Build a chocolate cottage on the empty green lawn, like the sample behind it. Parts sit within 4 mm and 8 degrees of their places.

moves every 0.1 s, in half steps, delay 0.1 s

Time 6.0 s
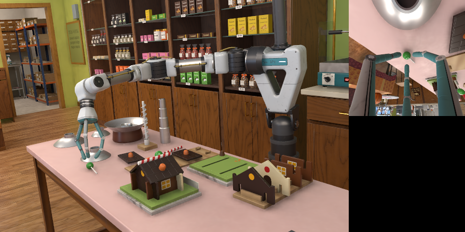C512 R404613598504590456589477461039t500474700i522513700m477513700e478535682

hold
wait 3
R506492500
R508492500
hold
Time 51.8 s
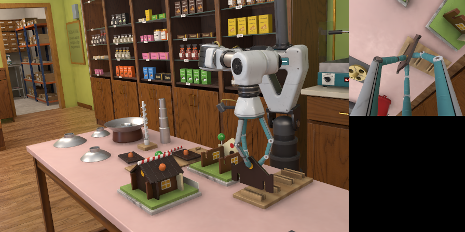C512 R549593500500600500578500562019t500493698i517510700m482510700e535522591

R460438615503504499500
R453458630e374466601
R451468636501504498500e383468606
R451474637503504499500e394474611
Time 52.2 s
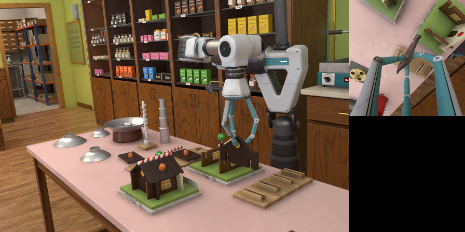C512 R542583518500600500579500561019t500493698i517510700m482510700e517513604

R451474636503506499500e407480609
R453476636
R455484629503504499500e425490611
R458500619503504499500e435498605
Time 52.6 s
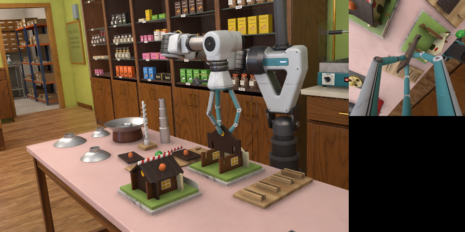C512 R533580540500600500581500559019t500493698i517510700m482510700e500509623

R469520593
R483540555
R495542523
R503530505
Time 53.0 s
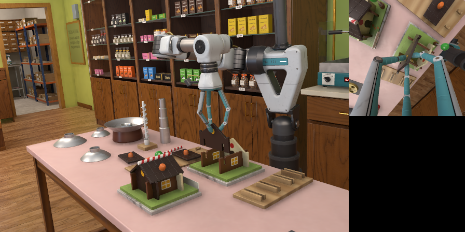C512 R528583555501600500582499558019t500493698i517510700m482510700e491509638

R504512499502500501500
hold
hold
R503508499500502500500
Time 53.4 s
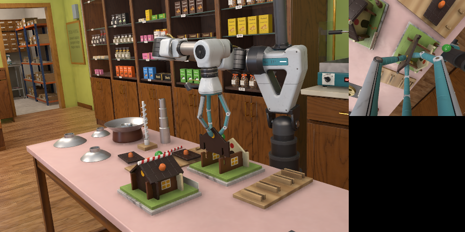C512 R528586555501600501582499558019t500493698i517510700m482510700e490511638

R501520498
R501532498
R501536498
R502534501
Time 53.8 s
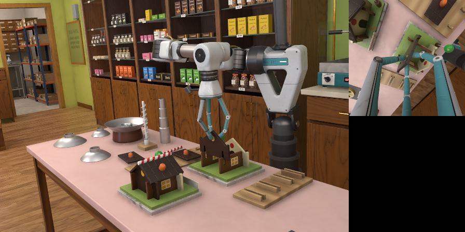C512 R528590554501600501582498557019t500493698i517510700m482510700e490513637

R504526501
R504520501
R504518501
R504524501e498510499
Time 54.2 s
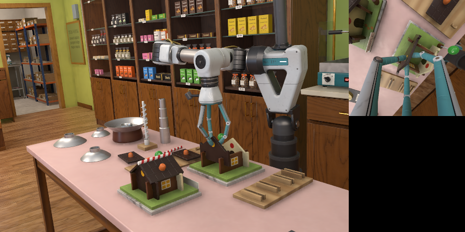C512 R528595554501600501582498557019t500493698i517510700m482510700e490516637

R502528501e498512499
R502530501e499512497
R503526499
hold
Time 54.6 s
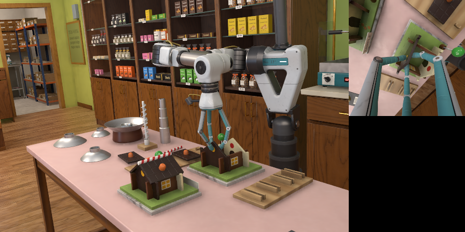C512 R528600554501600501582498557019t500493698i517510700m482510700e489517637

R504506501
R504500501
hold
hold
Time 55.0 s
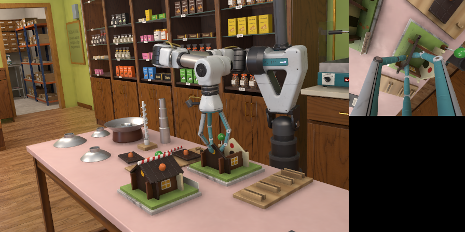C512 R528601554501600501582498557019t500493698i517510700m482510700e489518637

Rt500505499i500500499m501500500
Rt500502500i500500499m500499500
Rt500499500i501500500m499500500
Rt500498500
Rt500498500i502500501m498500500
Rt500498500i503501500m497501500
Rt500493500i505502500m495502500
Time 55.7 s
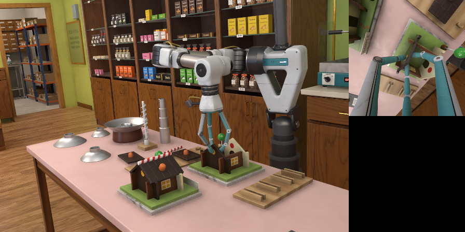C512 R528601554501600501582498557022t500491699i519511700m482511700e489518637

Rt500483500i508505499m491505499
Ri505503500m494503500
Ri501501500m498501500
Rt500497501i498499500m502499500
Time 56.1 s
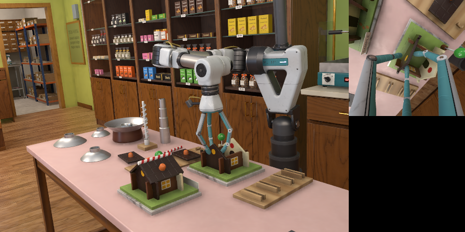C512 R528601554501600501582498557044t500475699i526515700m473516699e489518637

R502488501t500503501i495497500m505497500
R502466501i495497500
R500440506m505497500
R494418519t500505499i494497499m505497499
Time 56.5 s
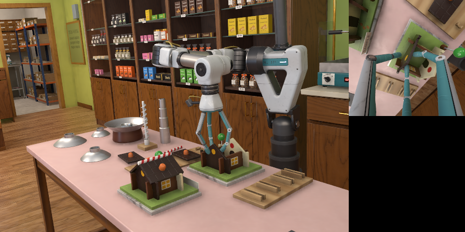C512 R528600554501600501582498557037t500476700i522512700m477513700e489518637

R482428543500498500500t500501500i499500500m502499500
R467466571500496500500t500499500e472488577
R455506595500492500500i502501500e462508599
R449532608500492500500e460522613
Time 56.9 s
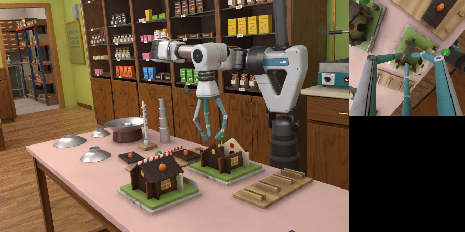C512 R525589560501600501582499558031t500478700i519511700m481511699e487513643

R448540612500492500500e465526619
R450544612502492501500
R450544612502492501500
R450546612501492503500
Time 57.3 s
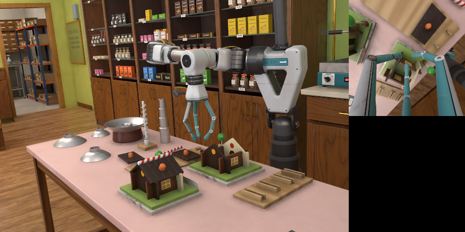C512 R516595578501600500579499561033t500477700i520512699m481511700e481517662

R451546610499492502500
R452544606499492502500
R462542587
R476544557502496501500
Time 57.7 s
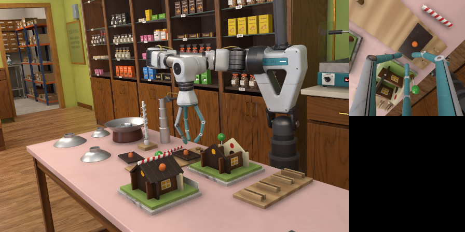C512 R507603596500600500576500565033t500477700i520512699m481511700e479523683

R489538528
R499524510
R501510503
hold
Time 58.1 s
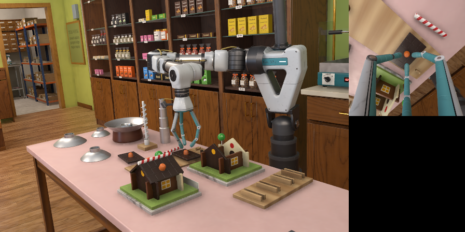C512 R504610603500600501575499566033t500477700i520512699m481511700e479527690

hold
hold
R497510501499500496500
R496524501500500492500e500504513
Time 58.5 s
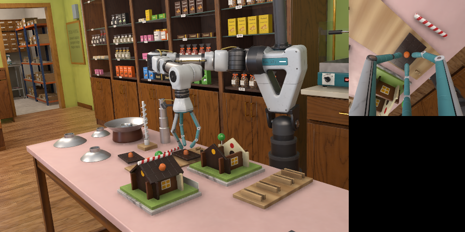C512 R504610603500600501575499566033t500477700i520512699m481511700e479527690

R495534503500500492500
R497534501
R500524500
hold
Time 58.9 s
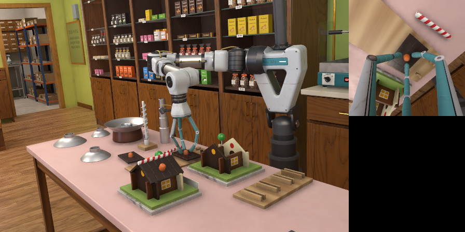C512 R503616604504600501575496566033t500477700i520512699m481511700e479528691

hold
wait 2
Rt500505500i496497500m504497500
hold
Rt500505500i496498500m505497500
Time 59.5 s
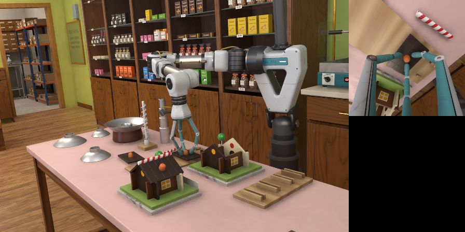C512 R503617603504600501575496566030t500478700i519511699m482511700e479529691

Rt500505500i496498500m505498500
Rt500505500i496498500m505498500
Rt500505500i496498500m500500499
Rt500501499i499499499m502498499
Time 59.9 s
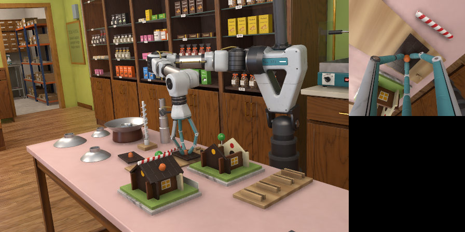C512 R503617603504600501575496566018t500485700i514508700m487508700e479529691

Rt500506498i492495497m510494497
Rt500510496i487492494m517490494
Rt500511496m515492494
R504486501i487493495
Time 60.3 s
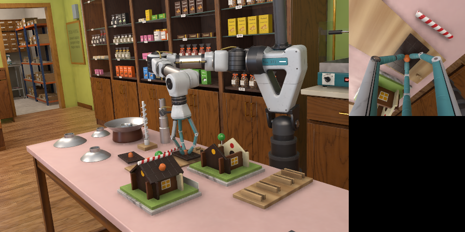C512 R503617604504600501575496566016t500486699i513507699m488507700e479529691

R504464499
R504432499
R504400499
R506378495502504501500i485493495m514491494
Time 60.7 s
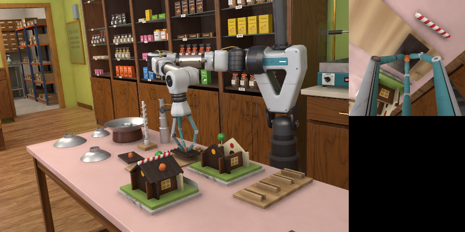C512 R503613603504600501575496566015t500487699i513507699m488508699e479528691

R512368487503510503500t500512496i483492494m516490493
R525376472506522508500t500513495i482490492m518489492
R541396456510534514500t500514495i481489492m519488492
R552424443514544517500e508428400
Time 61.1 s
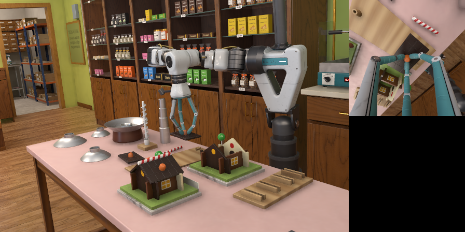C512 R504593602503600502578497562015t500487699i512507699m488507699e480520689

R556452434515550519500
R559472433514554521500
R559484433514554521500
R557490432512554521500
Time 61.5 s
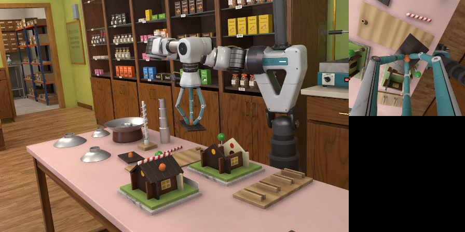C512 R512583592494599510592502540014t500488699i512507699m488507699e482509670

R557494432512554521500e544462373
R557494432512554523500i481490492m520489491
R557494432511554524500
R559494433508552528500
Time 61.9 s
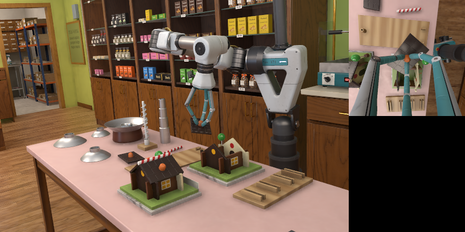C512 R520582582487597521599511510014t500488698i512507699m488507699e489503648

R559496433505550531500
R559494433502548532500
R559494433502548534500e590472394
R558494434502548534500e606462397
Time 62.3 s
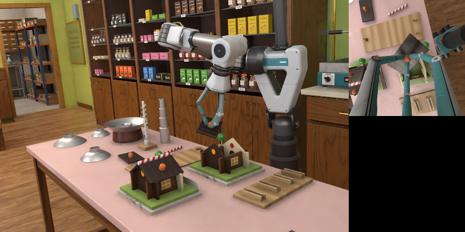C512 R529581571479593530595527483014t500488698i512507699m488507699e500498628

R559496433502550534500e615466400
R559498433502550534500e618480405
R557500432502548534500e626492405
R550520440501542530500e619504416
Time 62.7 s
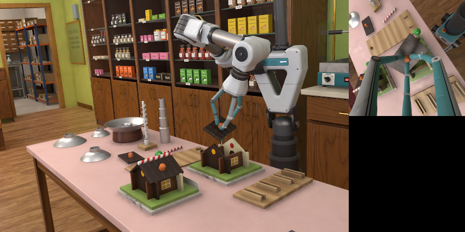C512 R538581561471587539579545459014t500488698i512507699m488507699e519493612

R540552452501534523500e594530427
R527572469500522515500e557546445
R513576485500512508500e527550460
R506556495
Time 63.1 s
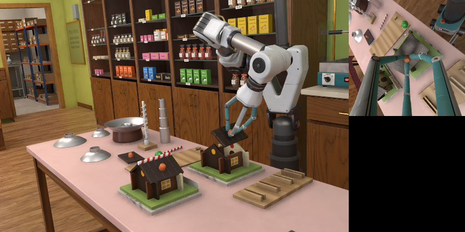C512 R544587552467582547561556444014t500488698i512507699m488507699e535496599

R504530501
hold
hold
hold
